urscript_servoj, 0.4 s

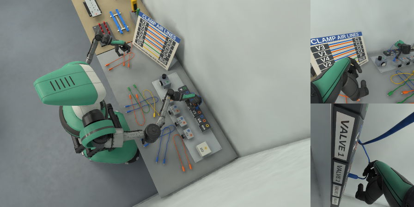R joints 81 22 -93 67 -4 -82 32, 707 -237 113, 26 -91 -32, 96 22 16, 14, tips 18 27 107, 18 67 107, 6 43 74, -10 40 66, -22 40 58. L joints 5 28 42 130 76 -94 19, 398 317 205, 11 -61 -78, -99 -3 -12, 13, tips 17 -27 106, 17 -67 108, 7 -43 74, -10 -41 66, -22 -39 60. Torso joints 230. Base. Camera 222 -551 1425, 16 33 -93, 90 -43 0
servoj([1.4108, 0.3808, -1.6206, 1.1779, -0.0692, -1.4371, 0.5646]) # right
rq_move(219) # right
set_thumb([0.018, 0.027, 0.107]) # right
set_index([0.018, 0.067, 0.107]) # right
set_middle([0.006, 0.043, 0.074]) # right
set_ring([-0.010, 0.040, 0.066]) # right
set_little([-0.022, 0.040, 0.058]) # right
servoj([0.0812, 0.4882, 0.7302, 2.2740, 1.3305, -1.6446, 0.3361]) # left
rq_move(221) # left
set_thumb([0.017, -0.027, 0.106]) # left
set_index([0.017, -0.067, 0.108]) # left
set_middle([0.007, -0.043, 0.074]) # left
set_ring([-0.010, -0.041, 0.066]) # left
set_little([-0.022, -0.039, 0.060]) # left
set_torso([0.230])
set_base([0.000, 0.000, 0.0000])

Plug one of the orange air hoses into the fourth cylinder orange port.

servoj([1.5048, 0.7358, -1.5691, 1.6934, 0.0918, -1.2900, 0.4787]) # right
rq_move(220) # right
set_thumb([0.018, 0.027, 0.106]) # right
set_index([0.018, 0.066, 0.108]) # right
set_little([-0.022, 0.039, 0.059]) # right
servoj([-0.1136, 0.3803, 0.7565, 2.1824, 1.1631, -1.5297, 0.1185]) # left
rq_move(220) # left
set_base([0.000, 0.000, 0.0001])
